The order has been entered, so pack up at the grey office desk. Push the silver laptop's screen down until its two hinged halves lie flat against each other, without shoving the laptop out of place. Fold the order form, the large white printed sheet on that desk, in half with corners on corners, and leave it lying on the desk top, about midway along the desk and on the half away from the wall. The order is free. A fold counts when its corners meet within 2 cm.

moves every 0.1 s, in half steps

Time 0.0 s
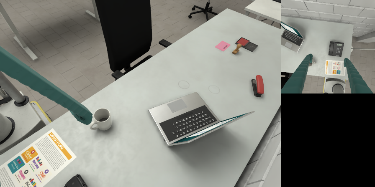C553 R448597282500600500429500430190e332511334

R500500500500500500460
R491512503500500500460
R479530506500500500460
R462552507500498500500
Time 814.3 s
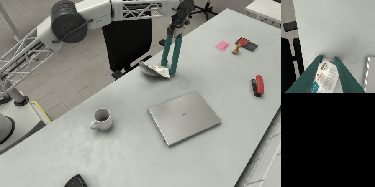C553 R554693452501600501545500411069e432589405

hold
R500514500
R498514501
R500516500
hold
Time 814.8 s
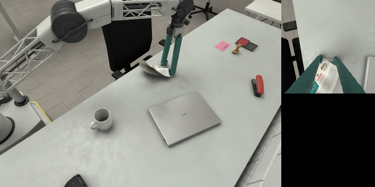C553 R554693452502600500545500411069e432589406

hold
hold
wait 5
R498516501502500499500
hold
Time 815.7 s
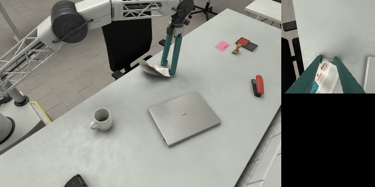C553 R553693452502600500545499411069e432589406

R500516500503498501505
hold
R499516498
R497516499502500499500
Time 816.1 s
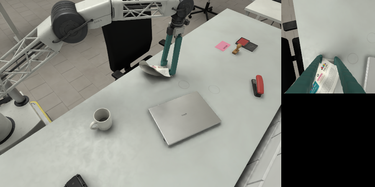C553 R553693452502600500546499411073e432589406

R499516498502500499506
R500516500503500501500
hold
R499516503
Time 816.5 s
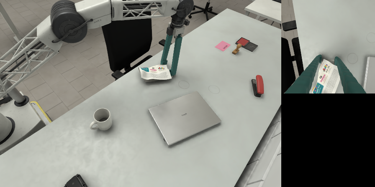C553 R554693452502600500545499411079e432589406

R499516503503500501505
hold
hold
R498516501
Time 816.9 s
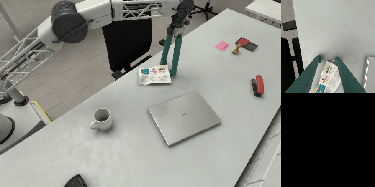C553 R554693452502600500545499411084e432589406

R498516501502500499506
hold
R497518503
hold
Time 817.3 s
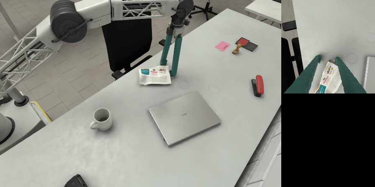C553 R554693452502600500545499411089e431588406

R497516503
hold
hold
hold
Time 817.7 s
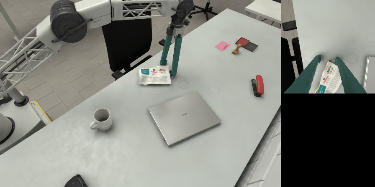C553 R554693452502600500545499411089e431588406

hold
hold
R497510503515500505500
R497502503526500507500
R500498500533500509500
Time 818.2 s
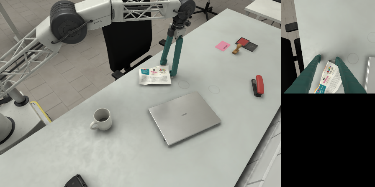C553 R554692452501600504545504411090e432587402

R500496500538500510492
R501496496538500512500
R502498493540500511485
R503498490540500511500
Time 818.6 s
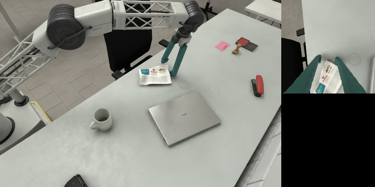C553 R554689451495596527545527415080e435586389

R504498488543500512490
R504496488543498514500
R504496488543498514494
R503502490536498512500
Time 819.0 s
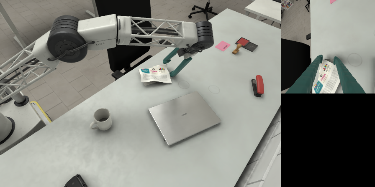C553 R555687448488586550542550424064e440590375

R502504493525496510494
R502508493517496506500
R502508493515494507494
R502510493515494507500
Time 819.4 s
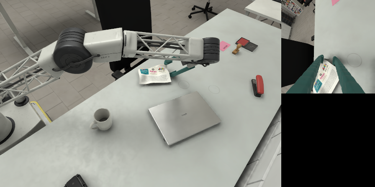C553 R556686446483578560542561432052e446597369

R504508492515492507495
R504508492515492507500
R504508492516492509495
R502510493516490509500
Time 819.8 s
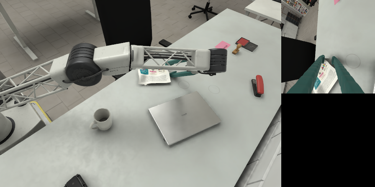C553 R556687444477573565542567439041e453611365

R501508497518490508495
R501512497511490502500
R498514501499494496496
R499518504490496489500
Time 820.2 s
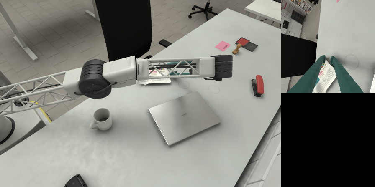C553 R557687442472570566544570444031e459626365

R498516507483496487504
R500518506478498487500
R500516506477502489507
R498516507479504489500
